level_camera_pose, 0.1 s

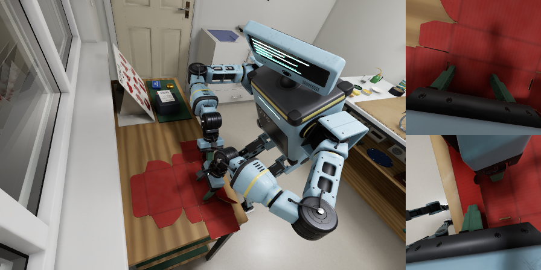R 142 698 515, 12 93 -36, -95 0 -32, 0. L 114 717 392, -27 96 -9, -32 0 95, 80. Base. Camera 734, 11 71 70, 99 -16 0
R536675379512593464405500468000 L528679348473596491468500595080 B500500500

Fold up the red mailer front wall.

R534679378511593465405499469000 L529682348475596492469500595079
